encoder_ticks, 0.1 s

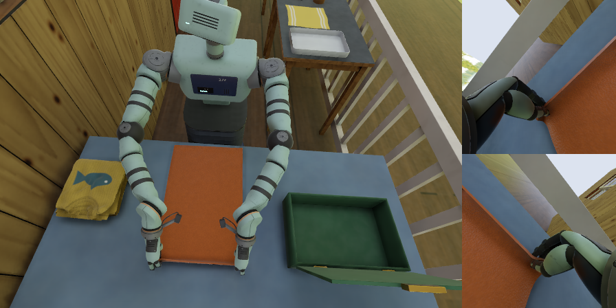R joints 87 30 -66 44 64 -55 59, 776 -141 831, 14 0 -99, 99 0 14, 0, tips 12 36 103, 19 47 104, 4 48 105. L joints 91 27 -75 38 71 -50 57, 784 131 831, 14 0 -99, -99 0 -14, 0, tips 13 -32 105, 17 -42 105, 2 -41 105. Torso joints 171. Base. Camera 878 65 1697, -53 2 -85, -4 100 5
3034,2389,1293,2552,2774,1425,2722,0,12,36,103,19,47,104,4,48,105,3079,2356,1200,2475,2854,1475,2695,0,13,-32,105,17,-42,105,2,-41,105,171,0,0,2048

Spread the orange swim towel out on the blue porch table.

3036,2380,1294,2533,2778,1428,2708,0,15,52,95,17,36,99,4,42,102,3079,2349,1200,2463,2853,1481,2689,0,16,-58,94,16,-25,98,4,-34,102,171,0,0,2048
